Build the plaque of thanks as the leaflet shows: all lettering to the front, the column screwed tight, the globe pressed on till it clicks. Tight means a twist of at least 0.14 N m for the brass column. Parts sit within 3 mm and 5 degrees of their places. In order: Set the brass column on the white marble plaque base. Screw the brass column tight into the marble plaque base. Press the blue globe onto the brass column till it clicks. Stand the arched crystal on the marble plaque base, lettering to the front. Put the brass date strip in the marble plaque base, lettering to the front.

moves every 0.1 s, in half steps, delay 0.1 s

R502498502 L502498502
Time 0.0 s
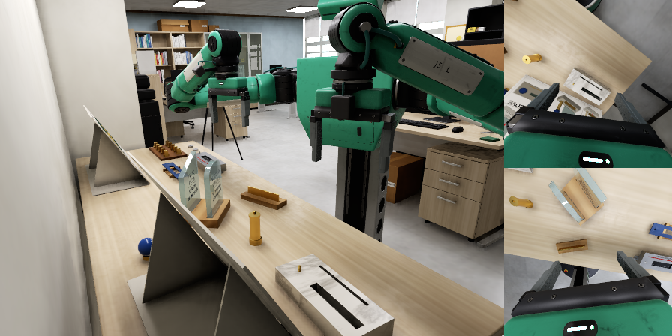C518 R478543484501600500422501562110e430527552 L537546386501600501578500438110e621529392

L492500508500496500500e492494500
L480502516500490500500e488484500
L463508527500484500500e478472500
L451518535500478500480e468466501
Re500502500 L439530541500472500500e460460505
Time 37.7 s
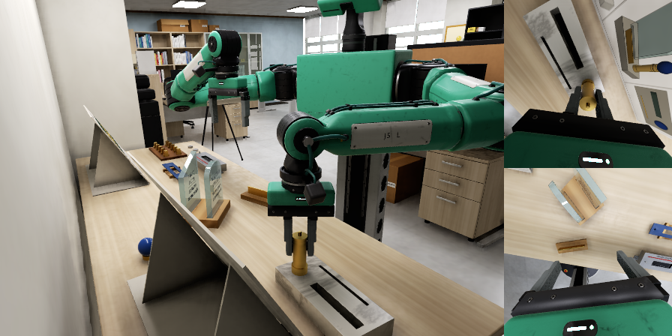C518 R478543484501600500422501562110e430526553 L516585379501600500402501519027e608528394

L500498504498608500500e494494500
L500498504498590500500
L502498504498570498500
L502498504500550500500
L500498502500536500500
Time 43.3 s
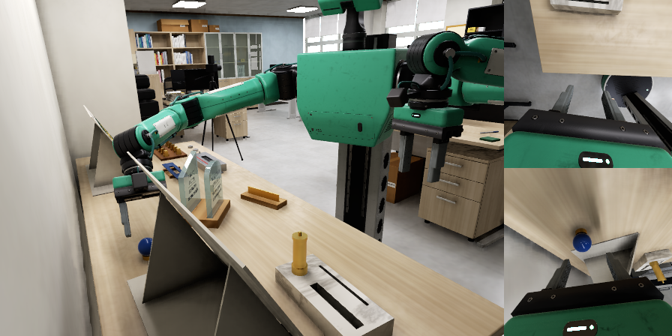C518 R436587407524577441593500537070e438539532 L574556397500600500463500593056e666516400

R502498504 L500498504
R502496506 L498498504
hold
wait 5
R496510498498500500500
R492524494
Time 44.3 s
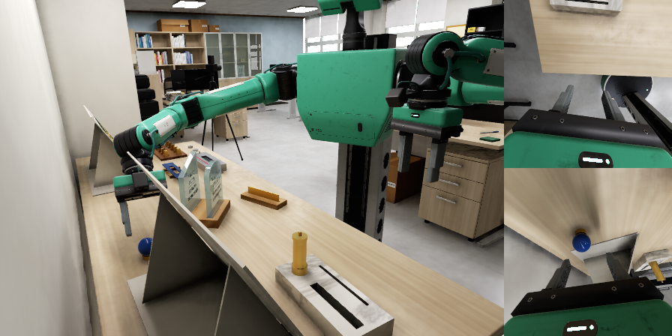C518 R436587407524577441593500537070e437539533 L574556397500600500463500593056e666516400

R494538494
R496540496498500502482
R500534500
R500526502
R500514502
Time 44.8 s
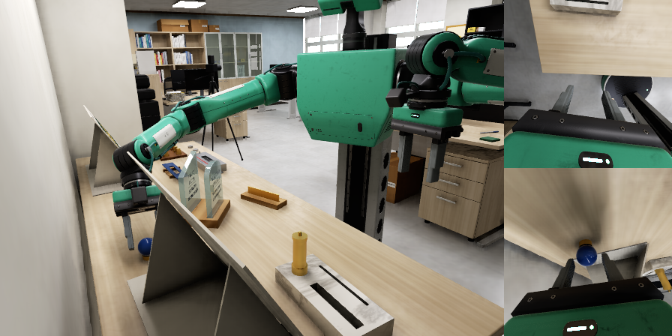C518 R435596406524576440593501537052e439544531 L574556397500600500463500593056e666516400

R500506502
hold
hold
R500498502500500500460
R500498502500500500460
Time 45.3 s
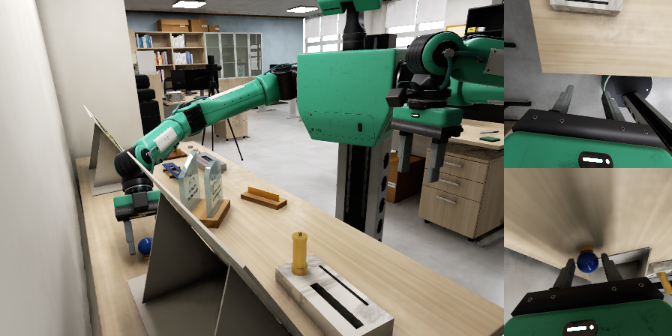C518 R435599406523576440593501537052e440545530 L574556397500600500463500593056e666516400

R500498502500500500460
hold
R502496504
R502484504
R500470502e496484498
R500456502e494476496
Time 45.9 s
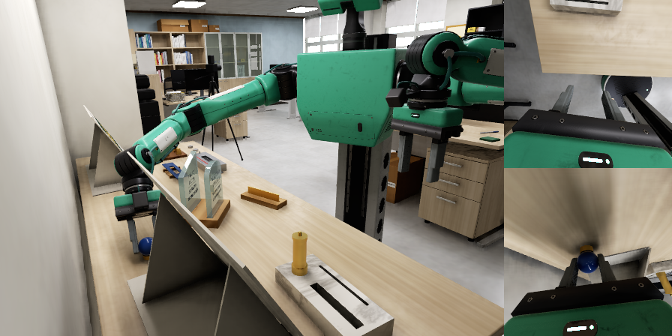C518 R435598406523577440593501537038e439545531 L574556397500600500463500593056e666516400

R500452502
R502456502
R502470504
R502484502
R500492502
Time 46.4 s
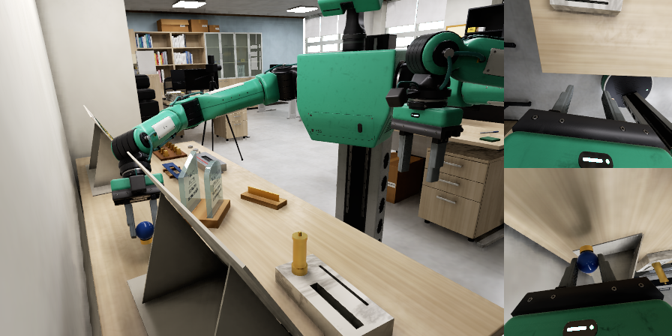C518 R435588406523577440593501537038e438539531 L574555397500600500463500593056e666517400

hold
hold
R502478504502498500500
R504454506502496500500
R512432514506492502500
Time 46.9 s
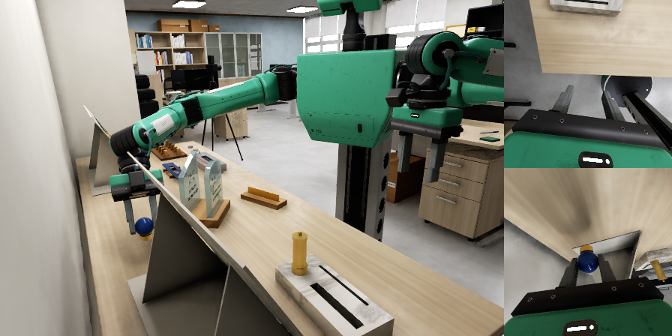C518 R435585406524577441593500538038e438538531 L574556397500600500463500593056e666517400

R522424522512486506500
R539420527520484510500
R553424529524482511500
R571434526526482513500
R584446520526480515500
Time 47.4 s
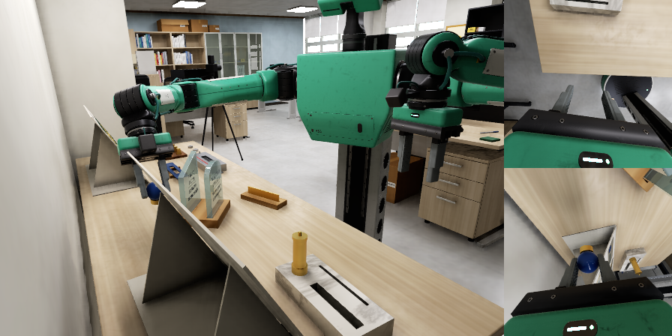C518 R444566412525586456587500549038e436525530 L574556397500600500463500593056e666517400

R598460506520480514500
R604472492514480508500
R608484478504480502500
R607490466496480496500e531498447
R605498456488480488500e529514455
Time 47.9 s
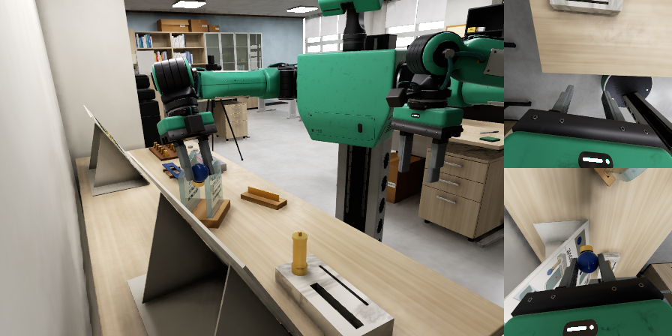C518 R467558410523593471578500563038e442516519 L574556397500600500463500593056e666517400

R601502450482480482500 Le494498498
R595508448480482478500
R589508444480482478500
R581518446482486480500
R571518448486490484500
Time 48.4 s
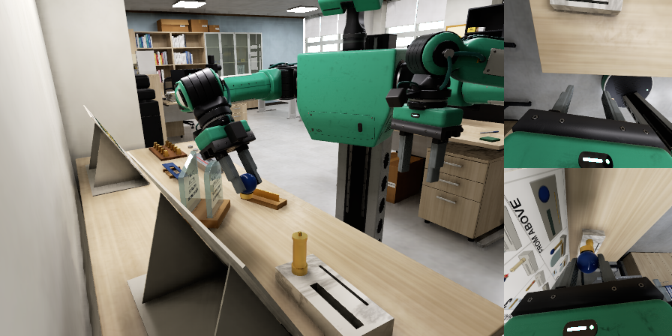C518 R496560395544582464564500577038e450522507 L574556397500600500463500593056e666516400

R553520459492496490500
R535518471494498494500 L500498504
R518516486
R508510496
hold
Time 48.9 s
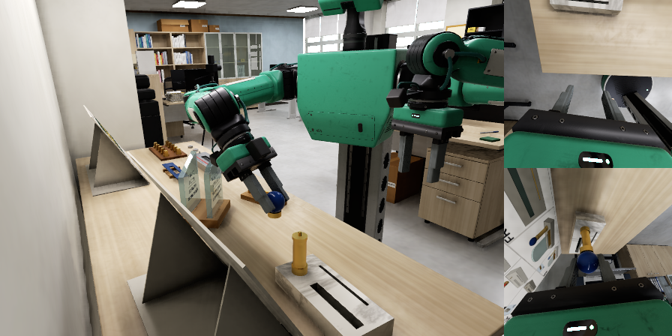C518 R506565387551577461562500579038e457529500 L574556397500600500463500593056e666516400

hold
hold
hold
hold
R498498504
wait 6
R520498486
R539500469
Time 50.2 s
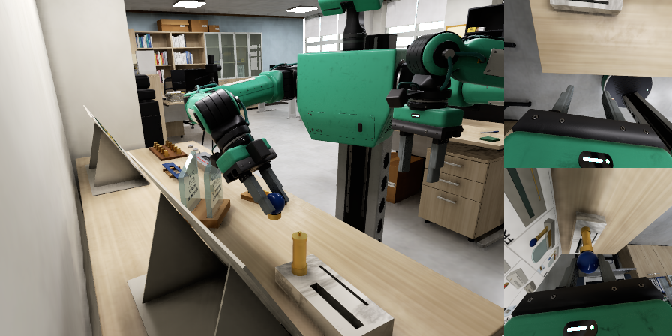C518 R506565386551577460562500579038e457530499 L574556397500600500463500593056e666516400

R549504463
R541506469
R528506481
R516508492
R506508498
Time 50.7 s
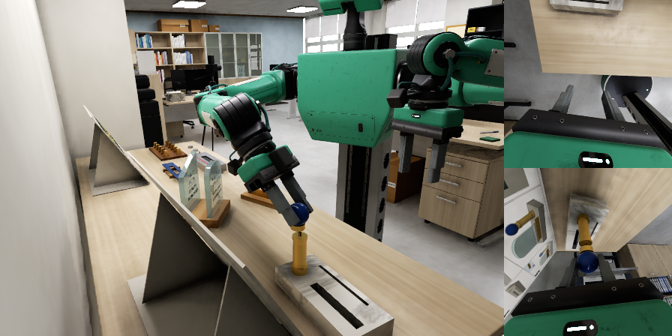C518 R517567378551577461562500579038e467530491 L574556397500600500463500593056e666516400

R502508500
R500506502
R500504504
hold
hold
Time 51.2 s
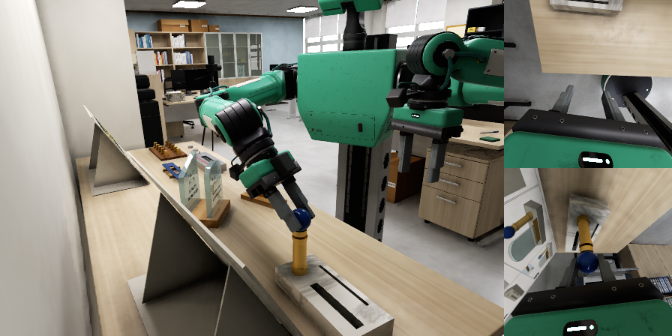C518 R517570378551577460562500579038e468531491 L574556397500600500463500593056e666516400

hold
R500502504
R500506504
R500508502
R500508502
R500508504
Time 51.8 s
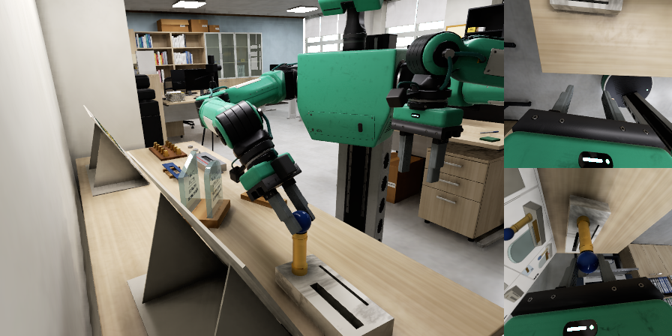C518 R517571378551576460562500579038e468532491 L574556397500600500463500593056e666516400

R500510502
hold
hold
R500504504
R500498504
R500496504
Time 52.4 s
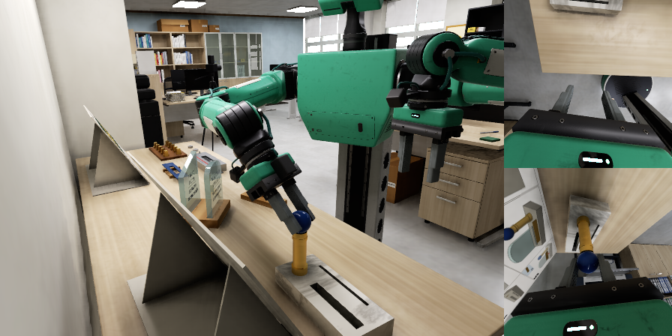C518 R517571378551576460562500579038e468532491 L574556397500600500463500593056e666516400

R500492504
hold
hold
R500494504502500500525
hold
R500484504
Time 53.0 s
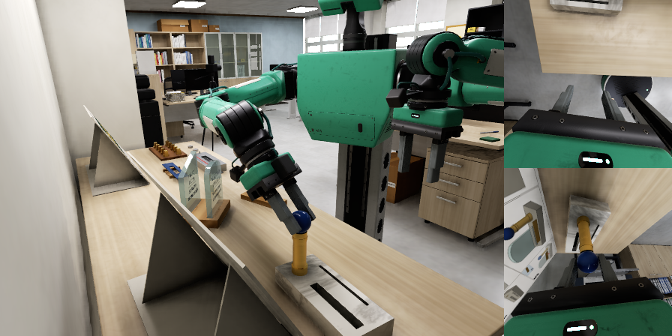C518 R517570378550577460562500579052e467532491 L574556397500600500463500593056e666516400

R500474504
R500458502
R500448504
R500452504
R500466504
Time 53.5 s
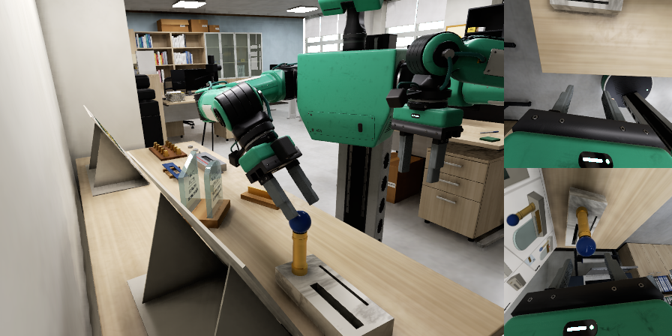C518 R517561378550577461562500579063e468527490 L574556397500600500463500593056e666516400

R500482504
hold
hold
hold
R502478508
R506460516
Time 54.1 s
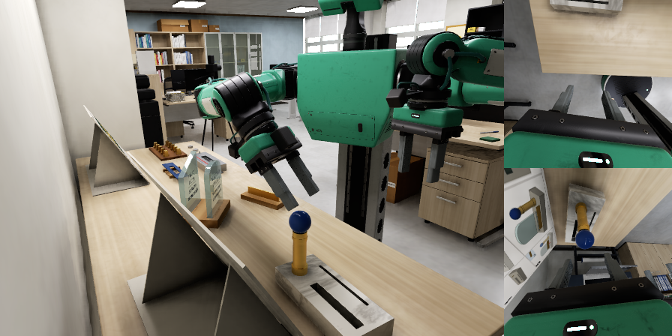C518 R517558378551577461562499579063e467525490 L574556397500600500463500593056e666516400

R511448536
R513446558
R514442578
R514444590
R512442596
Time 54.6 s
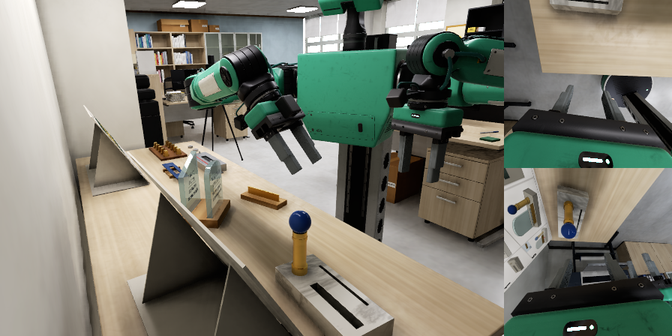C518 R520544391550577460562500579063e460519497 L574556397500600500463500593056e666516400

R508444596 L496496504
R506442596 L482492512498498500500
R504444596 L464488521498494500500
R502442596 L443486531500486500500
R502442596 L427488542500480500500e419486476
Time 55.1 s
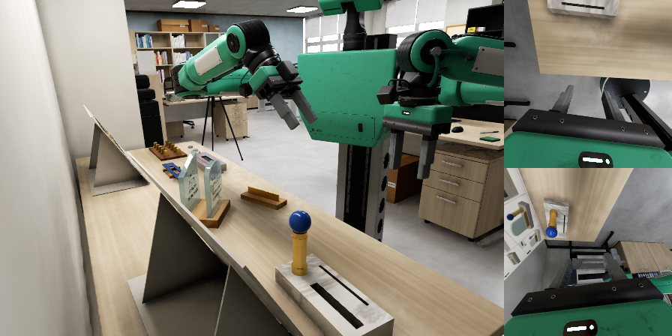C518 R522530415550577460562500578063e447512511 L569554399500600499460501592056e662516398

R502440594 L413490550500476500500e403482476
R502440596 L405490552500472500500e396486478
R500440594 L401492554500472500500e388490482
R498440594 L401492556500472500492e384486491
R498440594 L401494558500472500500e388488496
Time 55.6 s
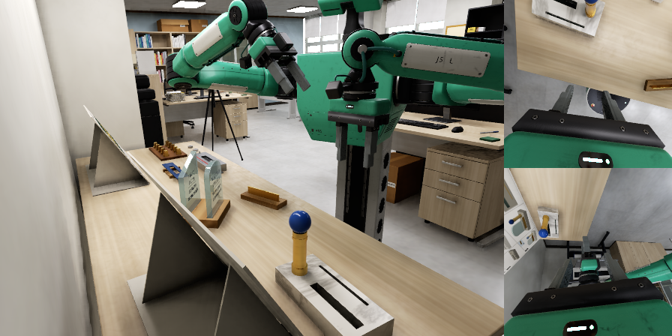C518 R522516436550577460562500578063e439504526 L548552410500600499442501581056e637512392

R498440594 L401496558500472502500e388488504
R498438594 L401496556500472502500
R498442592 L403496556500472500500
R498452580 L403496556500472500500
R499462564 L403498556500474502500
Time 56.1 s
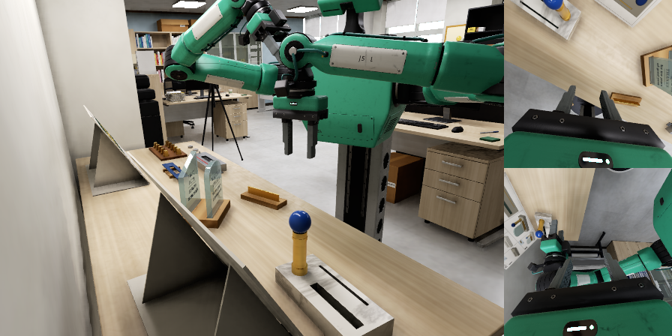C518 R521500462550577460562500579063e435498542 L519551426501600500421501562048e607509394

R499476544 L405500556500474502500e401492534
R501488530 L405500556500472502500e399488542
R502496516 L405502556500472502500e399494548
L405504556500472502500e405498552
L405506556500472502500e407500558
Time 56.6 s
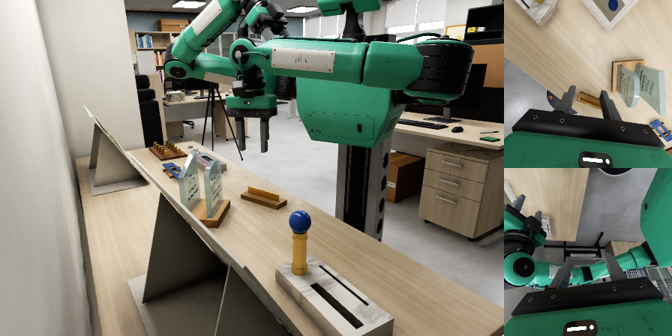C518 R520496471551577460562500579063e433496549 L493552440501600500408501540048e580506404

R504498500 L407508556500472502500e409502564
L417514554500474502500e417506564
L427516546500478502500
L445520535500488502500
L464524523500496502500
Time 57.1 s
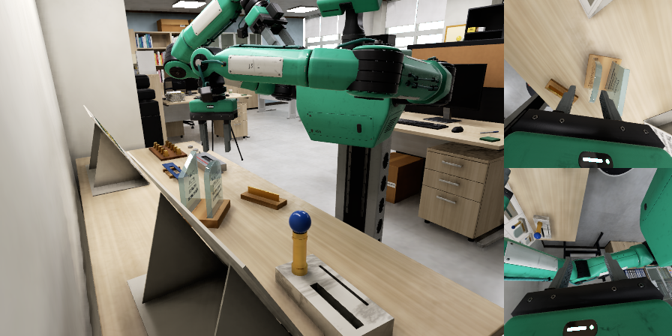C518 R520496471551577461562500579063e433496549 L470555454501600500402501519048e558507420

L484520510
L496510504
L502504502
hold
L502498500
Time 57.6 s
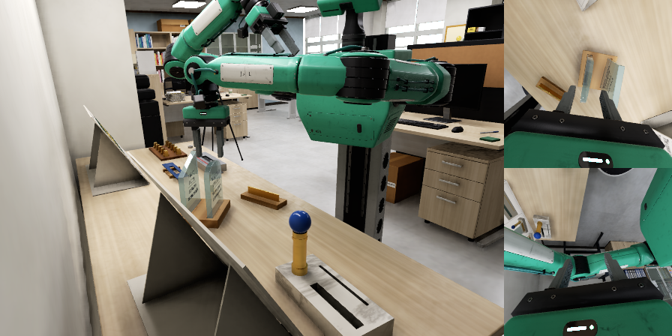C518 R520496471551577461562500579063e433496549 L466560456501600500402501518048e553510424

hold
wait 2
R506498500 L504498498
R508498498e500496502 L506498498
hold
hold
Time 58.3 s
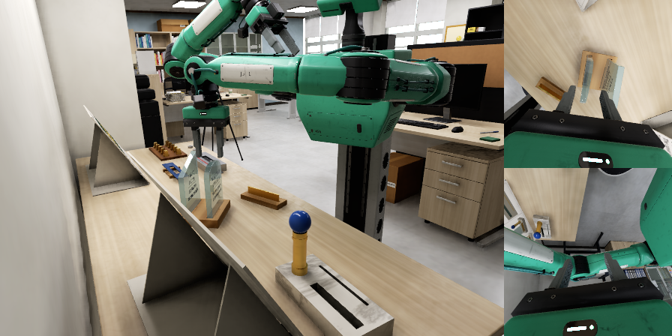C518 R521496471551577461562500579063e433495549 L466559456501600500402501518048e553510424

hold
hold
hold
L504498500
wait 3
L506514500
L510532500
